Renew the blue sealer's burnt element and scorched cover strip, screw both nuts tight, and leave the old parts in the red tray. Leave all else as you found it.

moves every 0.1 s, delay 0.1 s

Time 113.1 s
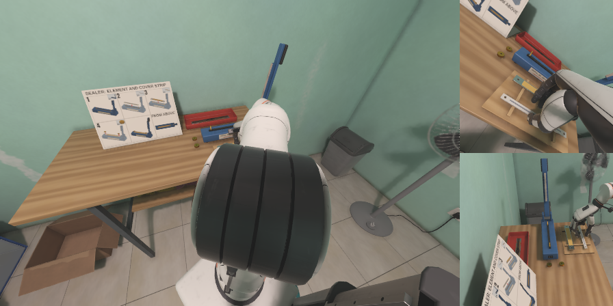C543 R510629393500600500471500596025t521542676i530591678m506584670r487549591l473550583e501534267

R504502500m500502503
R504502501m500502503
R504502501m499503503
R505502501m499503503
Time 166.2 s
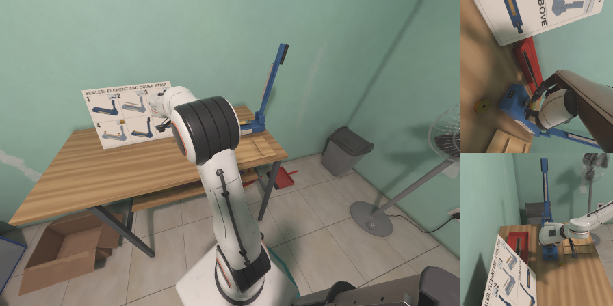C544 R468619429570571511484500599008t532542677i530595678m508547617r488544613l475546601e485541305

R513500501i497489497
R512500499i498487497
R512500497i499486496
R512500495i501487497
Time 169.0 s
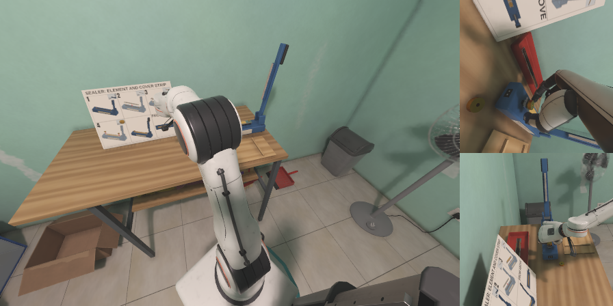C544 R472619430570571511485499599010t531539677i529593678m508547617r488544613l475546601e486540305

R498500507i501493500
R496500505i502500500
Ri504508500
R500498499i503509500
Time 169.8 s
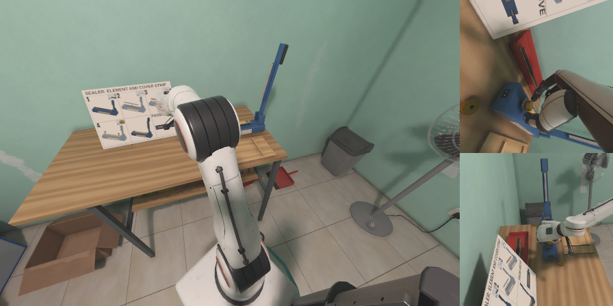C544 R472620433570571511485500599011t531538677i530594678m508547617r488544613l475546601e485541307

hold
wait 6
R500500498500495500500t490498499i491507500m501514489r498514481l495510484
R499500497500489500500i493503501m501512491r499511483l496507487
R498500496500486500500t493498500m500508496r499508491l498505493
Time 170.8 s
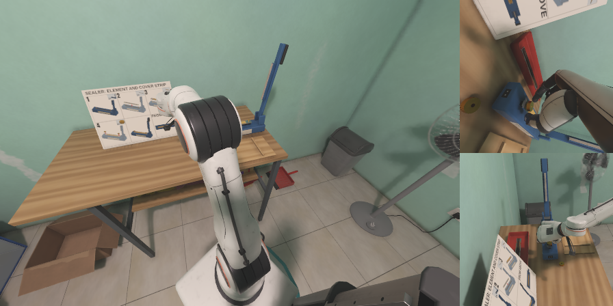C544 R471620433569571516477500597020t523537676i523599678m509559607r486554596l471553587e487540304

R498501496500485500500i498498500m500503498r500502499l500501499
R498502496500485501500
R498501496500485501500m500501499l500501499
R499500496500485501500m500501500r499501499l500501499
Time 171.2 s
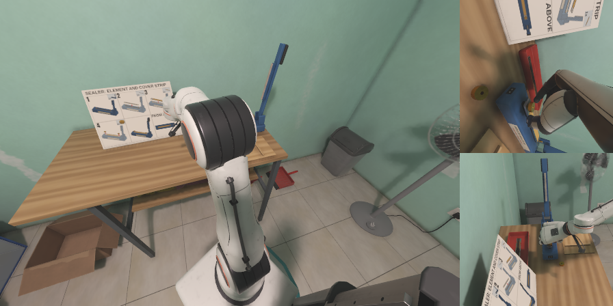C543 R469621432564570531456500590022t521536677i522597678m509561606r486556595l470554586e492537297

R499501496500486501500l500501499
R499501497500489501500l500501499
R500502498500492501500r500501499
hold
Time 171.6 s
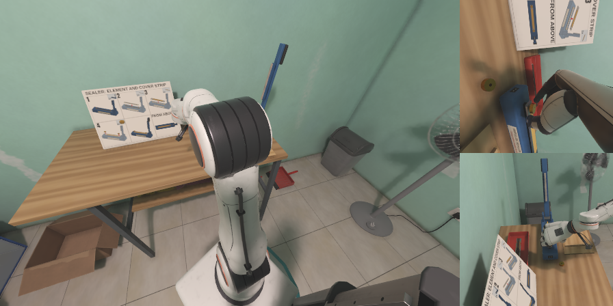C543 R468621432557570542441500581022t521536677i522597678m509562605r486557594l470556585e495536293

hold
R500499500500500500500
hold
Rt500504500i500496500
Rt500506500i500494500
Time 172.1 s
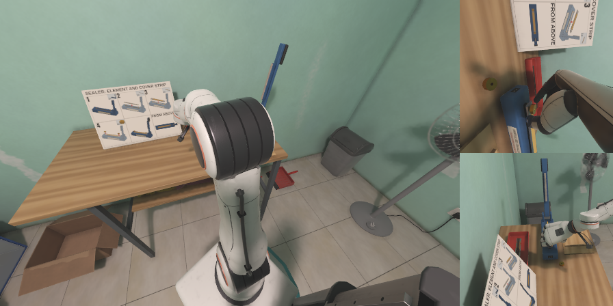C543 R468622432557571542441500580021t521537677i522596678m509562605r486557594l470556585e495536292

Rt500506500i500494500
Rt500505500i500494500
Rt500500499i500494500
Ri500494500
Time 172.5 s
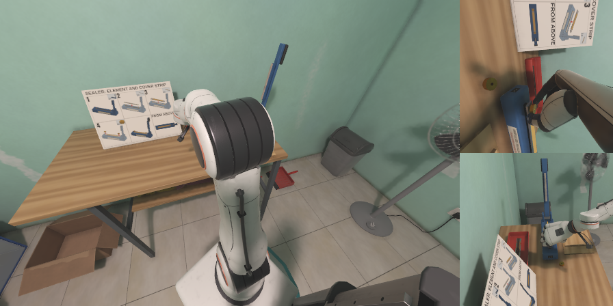C543 R468622432557571542441500580012t521541677i522588679m509562606r486557594l470556585e495536292

Rt500499500i501494500
Rt500505499i501495498l500500499
Rt501514497i502487495m500500496r500500497l500500497
Rt502522494i503479492m500499495r500500496l501500496
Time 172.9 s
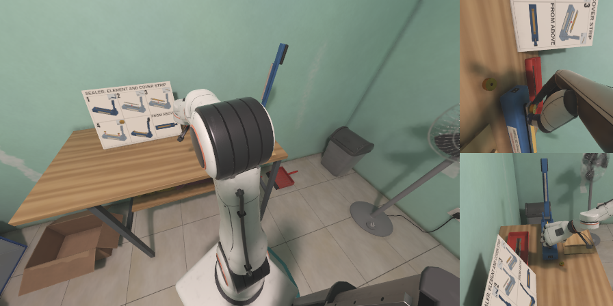C543 R468622432557571542441500580010t521542676i522585678m509562605r486557593l470556584e495536292

Rt502523493i504477491m500500495r500500496l501501496
Rt502523493i504477492m500500495r500500496l501501496
Rm500500496r500500496l501501497
Rm500500496r500501496l501501497
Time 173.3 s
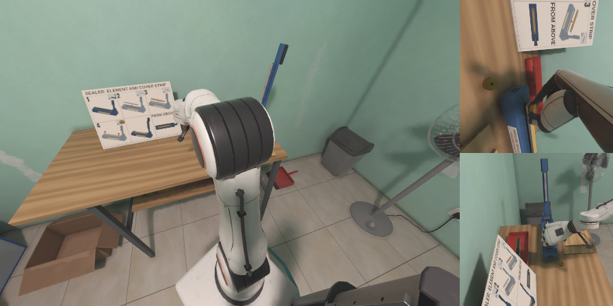C543 R468622432557571542441500581009t522543676i522584678m509562598r486557587l470557579e495536292

Rm500500496r500501496l500501497
Rm500500496r500501496l500501497
R500499499500501500500m500500496r500501496l500501497
R500499501500508500500m500500496l500501497
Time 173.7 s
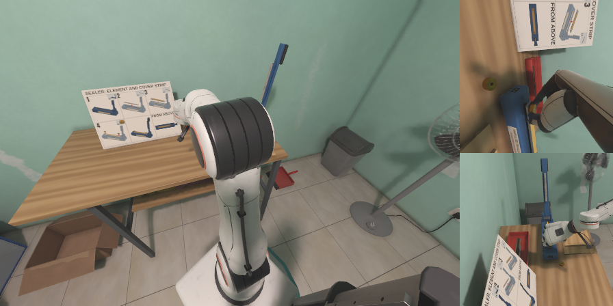C543 R468622432557571542441500581009t522543676i522584678m509562593r486558582l470558574e495536293

R499499502500515500500m500501496r499502498
R499499503500518500500
R499499503500519500500
R499499503500519499500r500502499
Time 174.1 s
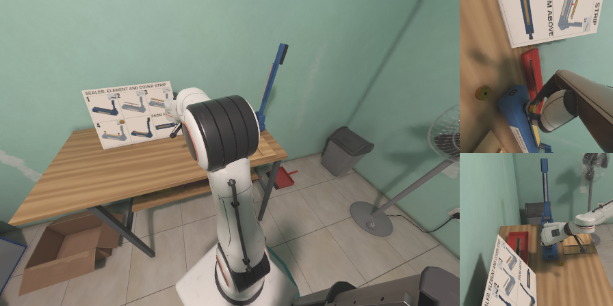C543 R468622432565571526463500593010t520542676i523583678m510563589r486560580l469559573e490538300

R500499503500519499500
R500499502500519499500
R501499502500519499500t505525493i503480493m500501500
R501499503500519499500
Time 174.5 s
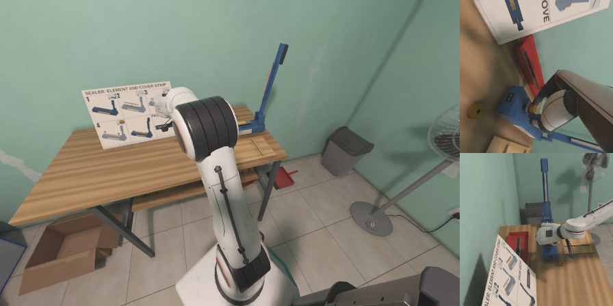C544 R469622433570571507490500600010t519542676i523583678m510564589r486561580l469559572e482543310

R499498502500517499500
R498499501500510499500
R498499500t507524492
hold
